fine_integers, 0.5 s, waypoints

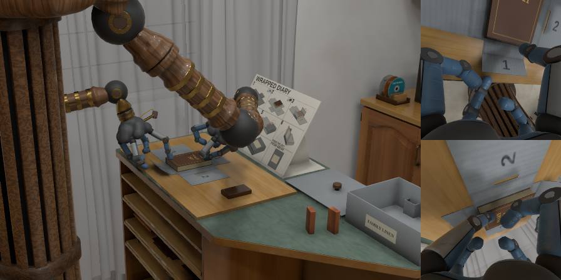R 696 -160 51, -1 53 -85, -2 85 53, 15, tips 0 0 178, 34 0 132, 0 34 132, -35 0 132. L 567 9 35, 12 -35 -93, 39 -84 37, 75, tips 0 84 179, 34 0 132, -1 -10 179, -35 0 132. Base. Camera -1123 -1107 902, 83 43 -36, 46 -89 0
69601,-15994,5057,321,-30140,-8721,1497,0,-28,17827,3445,10,13222,16,3430,13219,-3459,42,13245,56705,858,3526,27022,5808,584,7501,0,8440,17877,3410,-20,13203,-60,-1021,17918,-3462,-20,13220,0,0,0

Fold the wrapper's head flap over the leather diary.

69535,-16029,4564,293,-30145,-8587,2924,0,-1405,18492,3457,5,13213,20,3440,13210,-3472,45,13237,59010,585,3485,26458,7635,-5,7547,0,8381,17870,3423,-21,13247,-81,-994,17880,-3439,-34,13255,-6,5,2
